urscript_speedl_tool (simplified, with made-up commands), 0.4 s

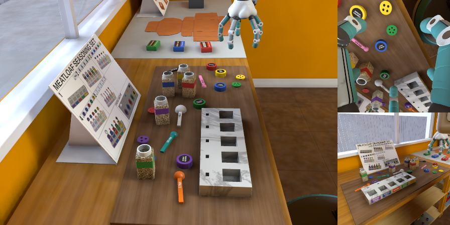R 253 448 1222, 1 100 0, -3 0 -100, 131, tips 0 -74 147, 69 -23 147, 43 59 147, -43 59 147, -69 -23 147. Base. Camera 660, -2 53 85, 100 4 0

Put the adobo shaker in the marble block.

speedl(in_tool([-0.263, 0.085, 0.091, 0.00, -0.01, 0.20]), a=5)
rq_move(89)
set_thumb([0.000, 0.024, 0.000])
set_index([-0.033, 0.009, 0.000])
set_middle([-0.021, -0.026, 0.000])
set_ring([0.020, -0.028, 0.000])
set_little([0.033, 0.009, 0.000])
set_base([0.000, 0.000, 0.000])
